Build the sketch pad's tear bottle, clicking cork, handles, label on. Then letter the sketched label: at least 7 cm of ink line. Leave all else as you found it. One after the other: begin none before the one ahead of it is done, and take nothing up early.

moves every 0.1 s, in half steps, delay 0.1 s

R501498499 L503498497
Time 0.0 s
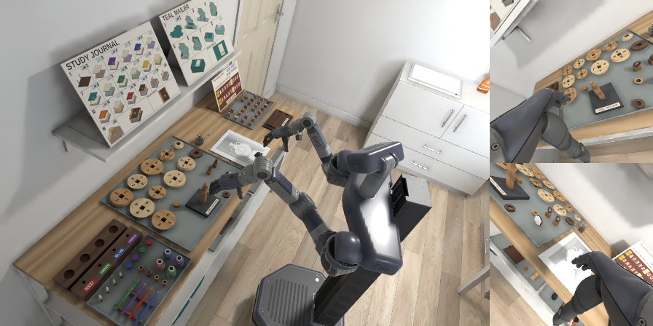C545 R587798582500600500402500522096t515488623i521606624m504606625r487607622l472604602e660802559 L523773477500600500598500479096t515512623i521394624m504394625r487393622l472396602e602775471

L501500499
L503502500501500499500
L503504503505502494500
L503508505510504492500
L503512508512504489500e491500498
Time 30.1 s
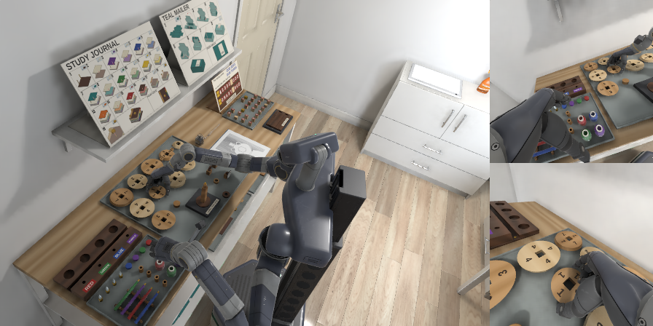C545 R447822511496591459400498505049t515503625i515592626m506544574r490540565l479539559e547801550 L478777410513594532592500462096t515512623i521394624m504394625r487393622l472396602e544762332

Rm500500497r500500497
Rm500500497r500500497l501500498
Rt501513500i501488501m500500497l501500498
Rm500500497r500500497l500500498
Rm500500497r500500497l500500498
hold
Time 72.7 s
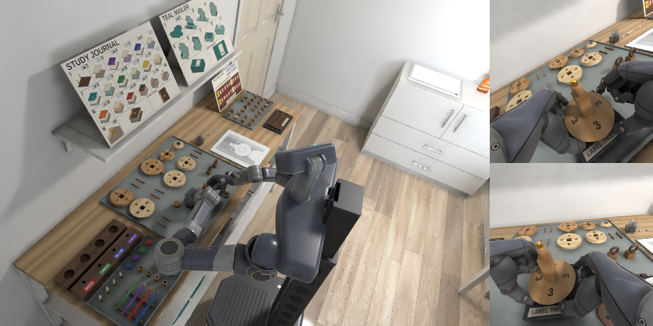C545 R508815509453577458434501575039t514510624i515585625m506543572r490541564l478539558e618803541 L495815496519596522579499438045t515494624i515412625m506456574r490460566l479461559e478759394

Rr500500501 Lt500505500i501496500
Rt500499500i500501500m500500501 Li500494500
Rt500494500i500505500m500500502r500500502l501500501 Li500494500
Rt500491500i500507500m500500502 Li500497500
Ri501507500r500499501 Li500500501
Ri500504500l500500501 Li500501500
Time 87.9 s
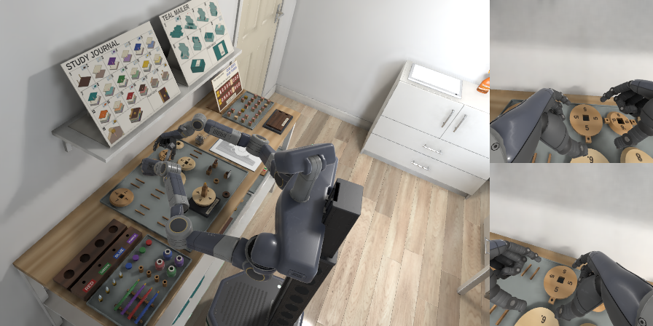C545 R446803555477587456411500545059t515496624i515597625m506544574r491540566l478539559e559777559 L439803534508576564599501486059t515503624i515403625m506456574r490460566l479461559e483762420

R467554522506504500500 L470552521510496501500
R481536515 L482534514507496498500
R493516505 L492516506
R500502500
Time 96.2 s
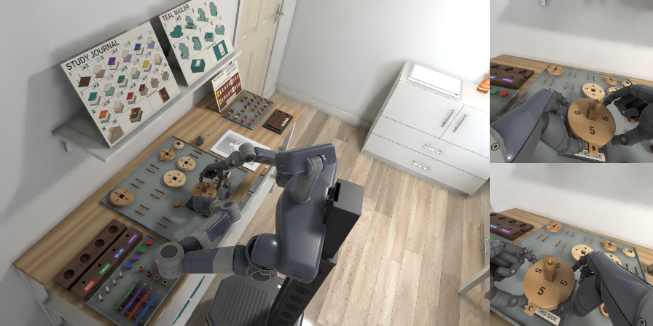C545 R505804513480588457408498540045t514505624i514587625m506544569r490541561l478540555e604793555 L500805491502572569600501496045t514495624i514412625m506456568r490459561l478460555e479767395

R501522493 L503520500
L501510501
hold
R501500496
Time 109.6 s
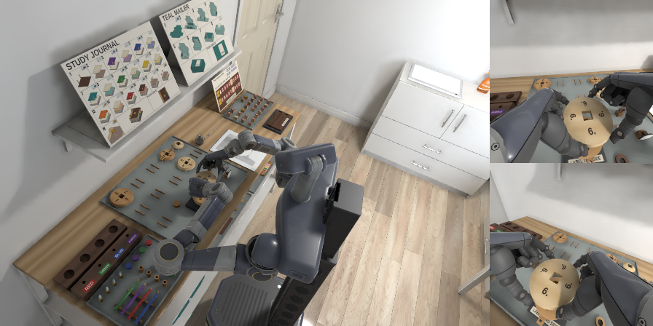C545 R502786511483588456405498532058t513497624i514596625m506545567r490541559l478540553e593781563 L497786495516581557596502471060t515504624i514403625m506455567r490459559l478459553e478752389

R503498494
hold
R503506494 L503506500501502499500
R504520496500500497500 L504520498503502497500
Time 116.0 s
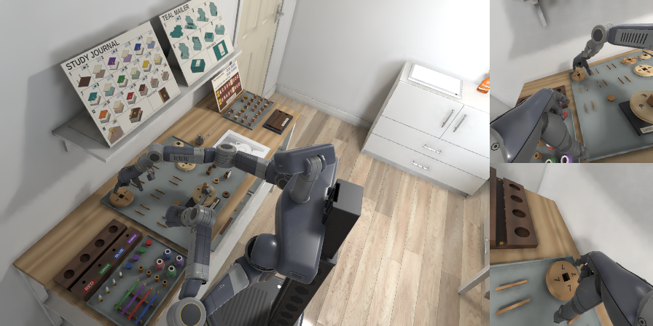C545 R416813502495600498404494471067t515491624i515603625m506544574r490540566l479539560e520767526 L480779446511594533595500469066t515508624i515398625m506456574r490460566l479461559e497748344

hold
hold
hold
hold
R504500501
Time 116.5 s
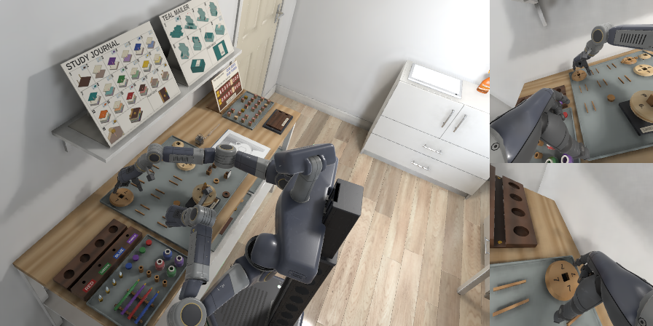C545 R416814502494600498404494471067t515491624i515603625m506544574r490540566l479539560e520768525 L480779446511594533595500469066t515508624i515398625m506456574r490460566l479461559e497748343

R506500503 L503500503
hold
hold
L503498500
hold
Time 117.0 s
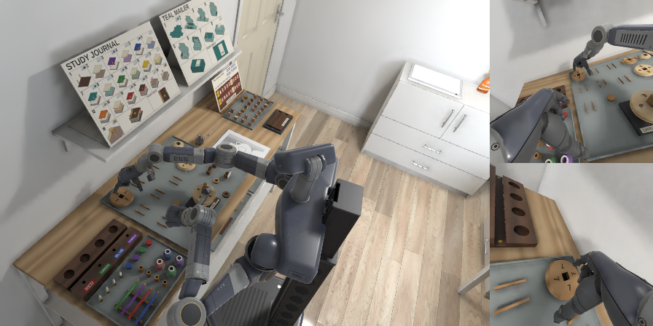C545 R416814502494600498404494471067t515491624i515603625m506544574r490540566l479539560e520768526 L480780446511594533595500469066t515508624i515398625m506456574r490460566l479461559e497748344

R501500501t501509500i500488501
R501502501t501513500i500485501
R503504500t500512500i500486500
R506506500t500511500i500489500
R506506500t500504500i500499500
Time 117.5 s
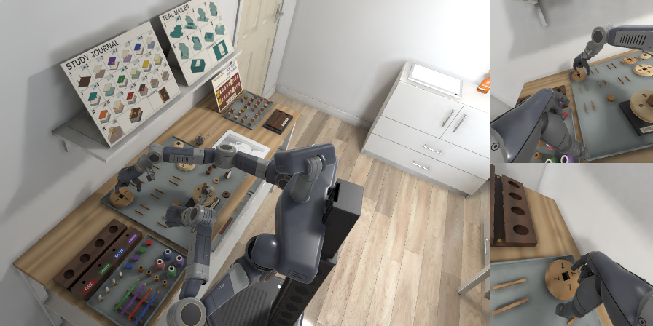C545 R416815502494600498404494471048t516503624i515589625m506544574r490540566l479539560e520768526 L480780446511594533595500469066t515508624i515398625m506456574r490460566l479461559e497748344

R504506501500498500500t500508500i500495500m500500499r500500499l500500499
R503504503t500503500m500500501r499500500l501500500
R503504500t500504500i500495500
R504504498t500504500i500497500m500500501r500500501l500500501
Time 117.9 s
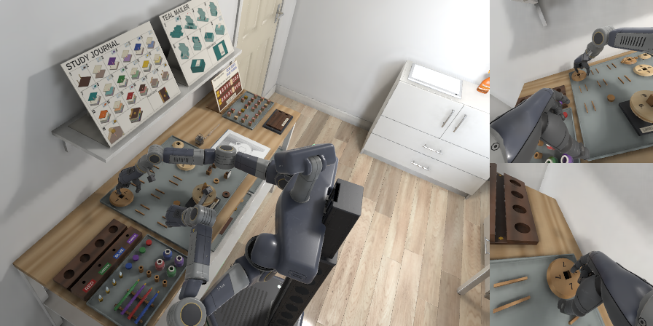C545 R416816503494600498405494470037t515511624i515582625m506544574r490540565l479539559e520769526 L480780446511594533595500469066t515508624i515398625m506456574r490460566l479461559e497748344

R503506500
R503506503t500502500i500496500m500500499r500500499l500500499
R503504500t500504500i500493500m500500497r500500497l500500497
R503504500t500501500i500498500m500500499r500500499l501500500
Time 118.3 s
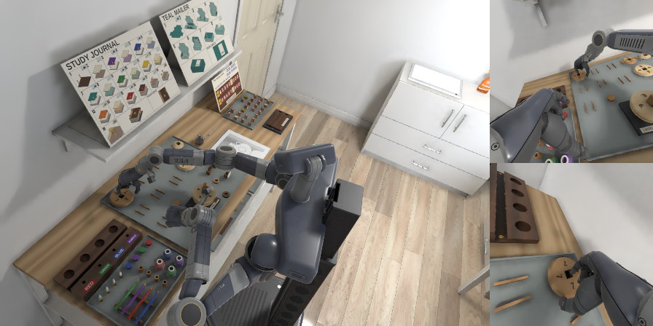C545 R416818503494600498405494470032t515514624i515579625m506544575r490540566l479539560e520770525 L480780446511594533595500469066t515508624i515398625m506456574r490460566l479461559e497748344

R503506500i500502500m500500501r500500501l500500501
R504510501t500499500
R504514501m500500501
R504518501
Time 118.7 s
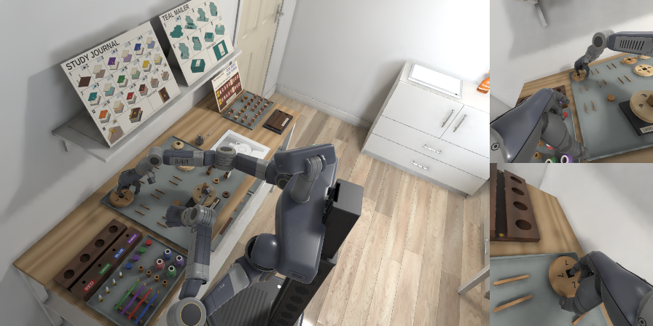C545 R416820503494600498405494470030t515515624i515578625m506544574r490540566l478539559e520771525 L480780446511594533595500469066t515508624i515398625m506456574r490460566l479461559e497748344

R503520500
R503514500
hold
hold
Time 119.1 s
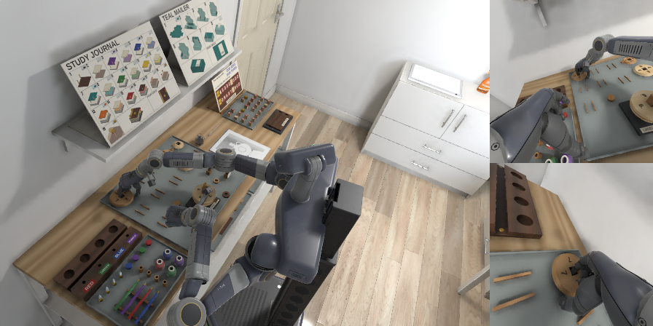C545 R416823503494600498405494470031t515515624i515579625m506544574r490540566l478539560e520772524 L480779446511594533595500469066t515508624i515398625m506456574r490460566l479461559e497748344

hold
Rt500505500i500495500
hold
R503504500500500500500i500495500
Rt500505500i499495500
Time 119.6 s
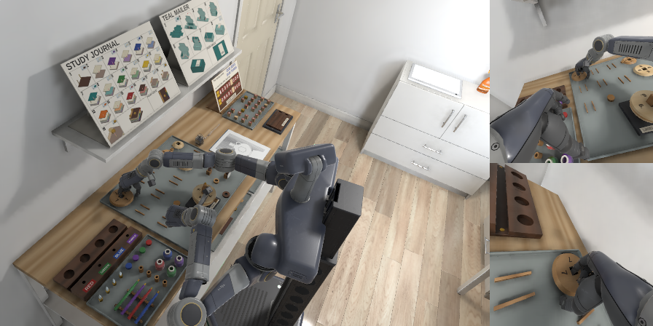C545 R416823503494600498405494470028t515516624i515575625m506544574r490540566l478539560e520772524 L480779446511594533595500469066t515508624i515398625m506456574r490460566l479461559e497748344

Ri499495500
Rt501505500i500495500
Rt500505500
Rt501504499i501496499
Rt501507499i501494499m500500497r500500497l501500498
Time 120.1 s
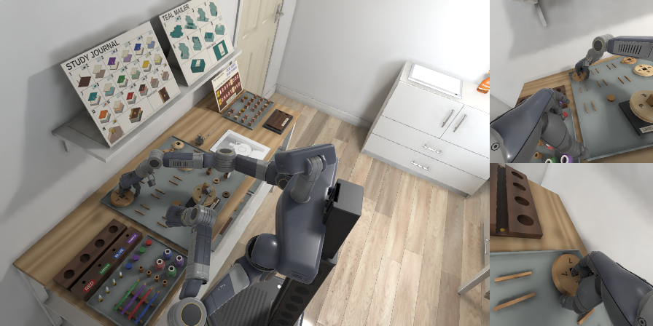C545 R416823502495600498405495470024t514518625i515571626m506543574r490540566l478539560e520772524 L480779446511594533595500469066t515508624i515398625m506456574r490460566l479461559e497748344

hold
Rm500500497r500500497l501500497
Rm500500497r500500497
Rm500500497r500500497l500500498
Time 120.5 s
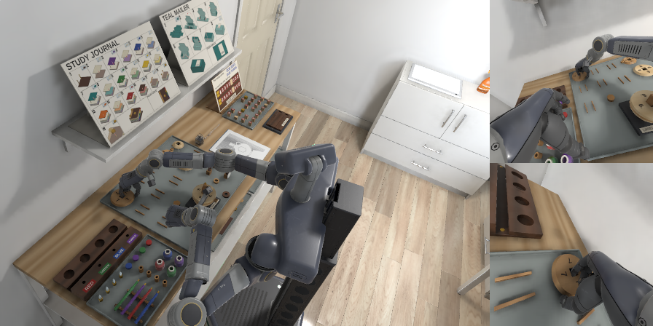C545 R416823503495600498405495470024t515518624i515569625m506543571r490540563l479539557e520772524 L480779446511594533595500469066t515508624i515398625m506456574r490460566l479461559e497748344

Rm500500497l500500498
hold
R504494501i500495499m500501498r500501498l500501498
R506478503
R515464513
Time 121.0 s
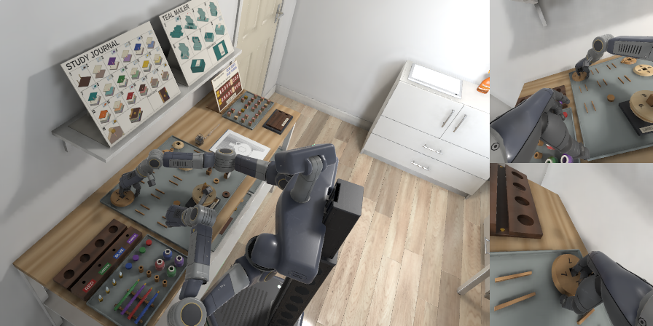C545 R416823502495600498405495470023t515518624i515569626m506544568r490540560l479540555e520772524 L480780446511594533595500469066t515508624i515398625m506456574r490460566l479461559e497748344

R534460531e524488551
R554470551
R570484566
R576492574
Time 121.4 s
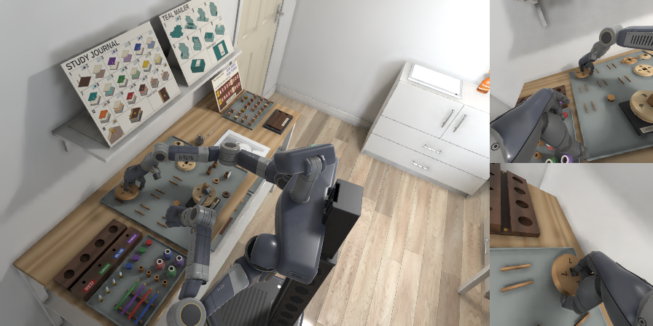C545 R423816509494600499405494470024t515518624i515569625m506545567r490541559l478540554e526771535 L480779446511594533595500469066t515508624i515398625m506456574r490460566l479461559e497748343

R576494574
R576496574e568516556
R576494574e572510551
R576494574e569510543
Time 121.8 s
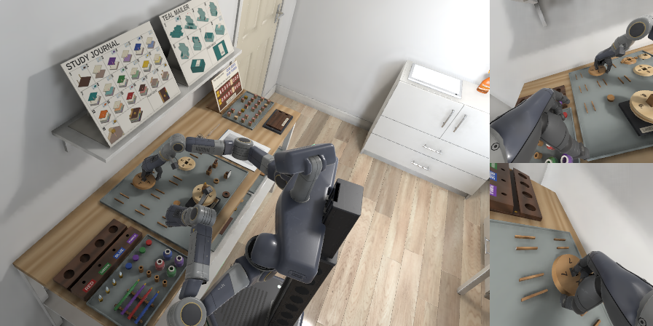C545 R439815525494600498405494470024t515518624i515569625m506545567r490541559l478540554e542775550 L480779446511594533595500469066t515508624i515398625m506456574r490460566l479461559e497748343

R576494574e570512536
R575494572e570512530
R575496572e569512525
R576496574e566512519
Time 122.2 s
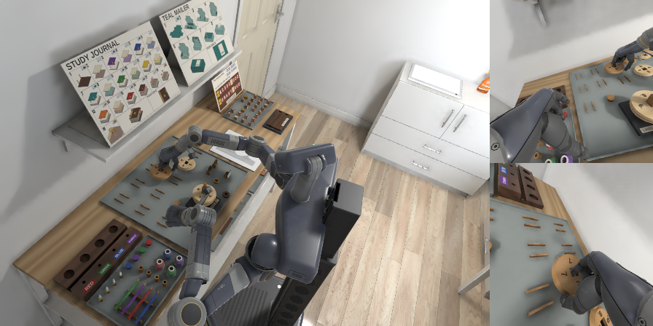C545 R456814541494600498405494470024t515518624i515569625m506545567r490541559l478540554e559778559 L480780446511594533595500469066t515508624i515398625m506456574r490460566l479461559e497748344

R576494574e565510515
R575494572e562506512
R573494568e557504508
R557508554
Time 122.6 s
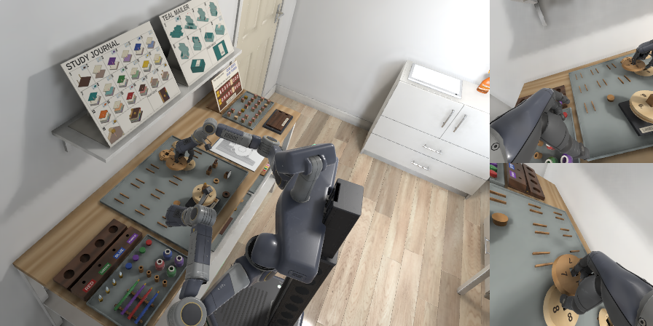C545 R472813558494600498405494470024t515518624i515569625m506545567r490541559l478540554e574780562 L480779446511594533595500469066t515508624i515398625m506456574r490460566l479461559e497748344

R531528528
R510536509
R503530500
R500516497
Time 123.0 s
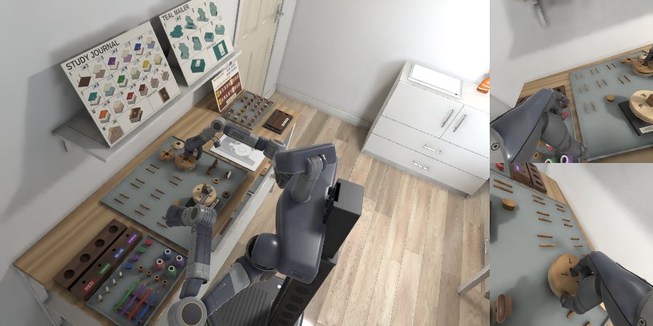C545 R480818565494600498405494470024t515518624i515569625m506545567r490541559l478540554e581784562 L480779446511594533595500469066t515508624i515398625m506456574r490460566l479461559e497748344

R501506499
R501500499
hold
hold
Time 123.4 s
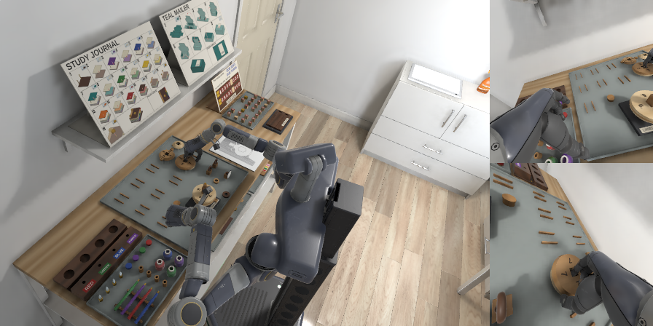C545 R480821565494600498405494470024t515518624i515569625m506545567r490541559l478540554e581785561 L480779446511594533595500469066t515508624i515398625m506456574r490460566l479461559e497748344

hold
hold
R500496497
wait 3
Rt500504500i500497500
Rt500501500i500499500
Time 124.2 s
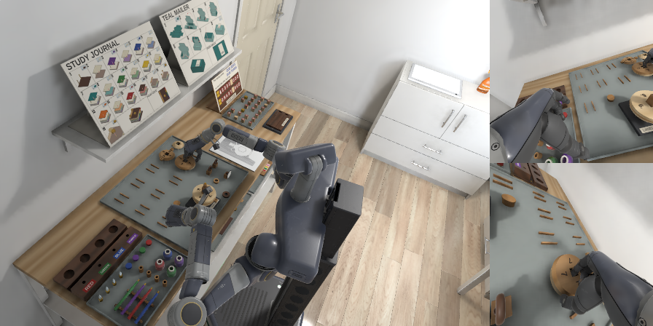C545 R480820565495600498405494470024t515518624i515569625m506545567r490541559l478540554e581785561 L480779446511594533595500469066t515508624i515398625m506456574r490460566l479461559e497748344

Rt500498500i500501500
Rt500497500i500502500
Rt500496500i500504500
Rt500496500i500507500m500500502r500500502l500500501
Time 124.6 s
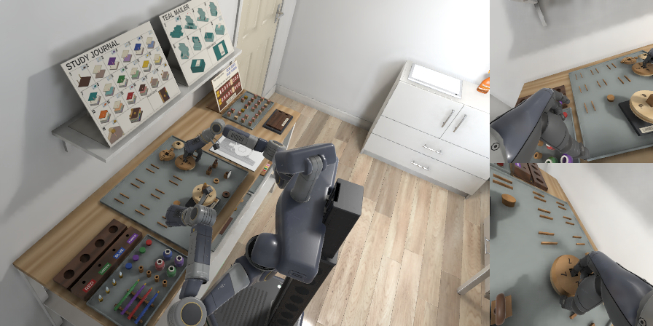C545 R480820565494600498405494470027t515516624i515571626m506545567r490541559l478540554e581785561 L480779446511594533595500469066t515508624i515398625m506456574r490460566l479461559e497748344

Rt500499500m500499504r500500503l500499504
Rt500501500m500499505r500500504
Rm500499505r500500503l501499504
Rl500500502
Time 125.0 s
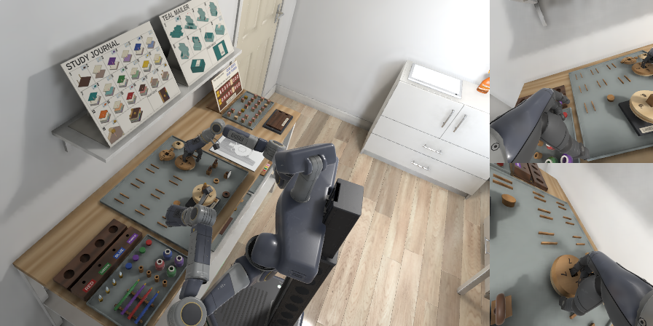C545 R480820565494600498405494470031t515515625i515578626m506543571r490541563l478539557e581785561 L480779446511594533595500469066t515508624i515398625m506456574r490460566l479461559e497748344

Rm500500502r500500502
Rr500500502l500500501
hold
Rm500500501
R501494499r500500501
R501486499
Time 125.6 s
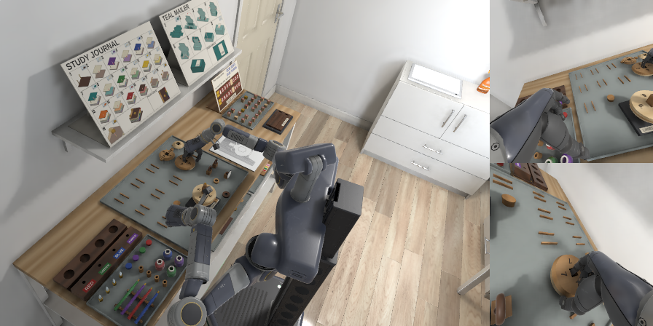C545 R480820565494600498405494470030t515515625i515578626m506543574r490541565l478539559e581785561 L480779446511594533595500469066t515508624i515398625m506456574r490460566l479461559e497748344

R501478499
R501472499
R501474499
hold
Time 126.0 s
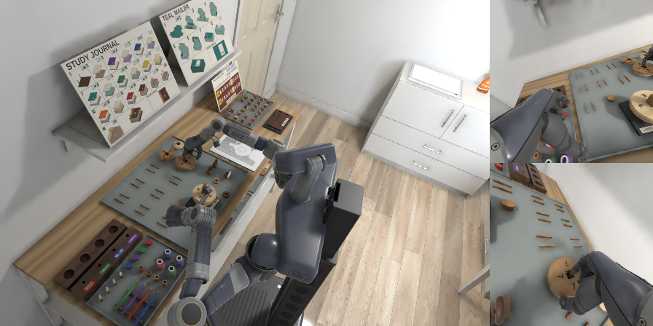C545 R480816565494600498405494470030t515515625i515578626m506543574r490541566l478539559e581783562 L480779446511594533595500469066t515508624i515398625m506456574r490460566l479461559e497748344

hold
hold
hold
R501486499t500497500i500504500e497486506 L500500503t500495501i500505501
R501476499497502500500t500488500i500512500 L501504511500502500500t500494502i500507502r500500499
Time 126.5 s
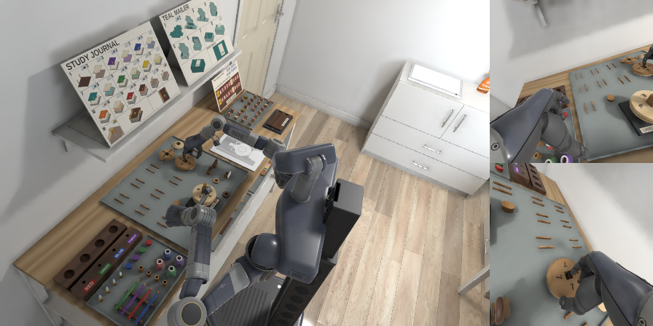C545 R480815565495600498405494470030t515515625i515578626m506543574r490541566l478539559e580783562 L480780447511594533595500469066t515508624i515398625m506456574r490460566l479461559e497748344

R501480501492508500500t500482500i500519500 L498512538504502498500t500496500i500504500r500500501
R500490506486514501500 L492520566508502497500t500497501i500503501r500500499
R499498507482516500500 L490526585508504497500t500496500i500504500m500500497r500500497l500500498e451512569
R499500510480518501500 L489530593510504498500t500500499i500499499m500500501r500499500l500501500e454514575
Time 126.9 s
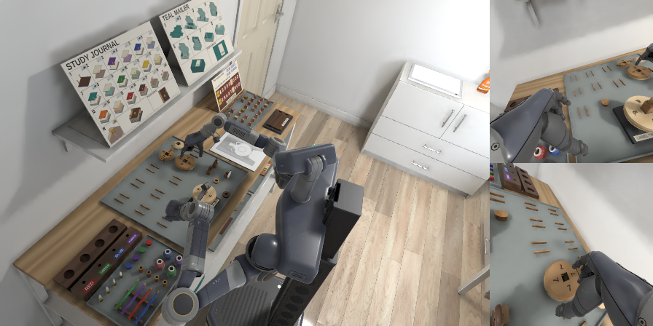C545 R480811566494599491403492478056t515498625i515597626m506543574r490541566l478539559e581781563 L479783457513592536594499467058t516503625i515404626m506456574r490460566l479461559e491749350

R500500508480518501500 L489530593511504497500t500499500i500502500m501500500r500500501
R502500507480518501500 L491528591511504497500t499497500i500503500m500500498r500499499l500500498
R500502506479518500500 L491528591511504497500t499502500i500498500m500500501r500500501l500500501e472528577
R500502506479518500500 L489530593511504497500e479526575
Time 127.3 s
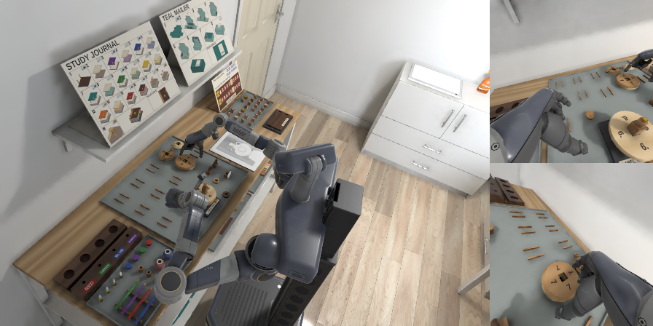C545 R479812567491597477401489493058t515497624i515597626m506543574r490541566l478539559e581783562 L477790478518589542593499463053t515500625i515408626m506456572r490459565l478461558e482754367

R500500506482518500500 L488530591511504497500e484532577
R500500506482520500500 L488530591511502497500e489532579
R500502506480520501500 L489530590511502497500e493530574
R500502506480518501500 L488528591511504497500e498532574
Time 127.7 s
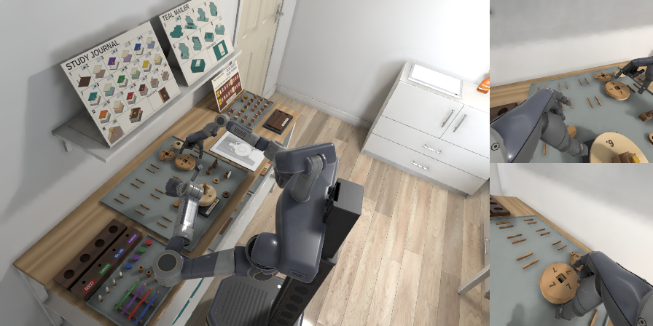C545 R479812568487592463401490509058t515497624i515597626m506543574r490541566l478539559e582785561 L474797499522585548592499461058t515503625i515403626m506456575r490460566l478461560e478760384

R502500507480518501500 L488526591511504497500e503528575
R500502506480518501500 L488530591511504497500e507526576
R500502506480518501500 L488530591511502497500e513528576
R500500506480518501500 L488528591513502498500e517524577
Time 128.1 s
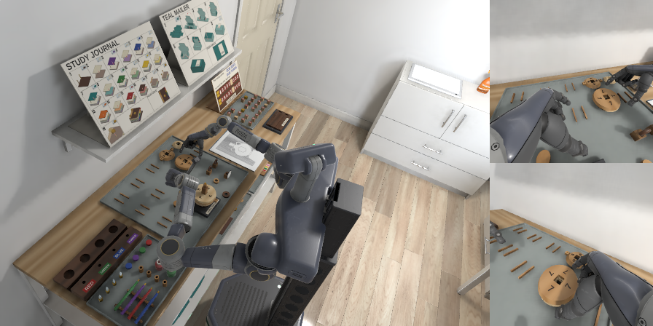C545 R478813570481586452403491524058t515497624i515597626m506543574r490541566l478539559e583788560 L472803520526581553590498457058t515503625i515403626m506456575r490460566l478461560e479766401

R502502504479518500500 L488528591513504498500
R502502504480518498500 L486528590511504497500
R502502504482518500500 L488526586511502497500
R502502504483516501500 L489522579510502498500
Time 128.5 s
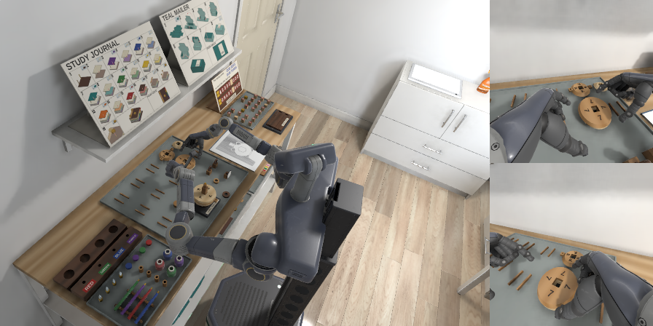C545 R478813571473577442408497538058t515497624i515597626m506543574r490541566l478539559e585791558 L470810541530576558589499454058t515504625i515403626m506456575r490460566l478461560e484771418

R500500503489512501500 L490516559507500498500
R500498500493508499500 L494510537507500498500
R503498497497504500500 L495504514
R501498496
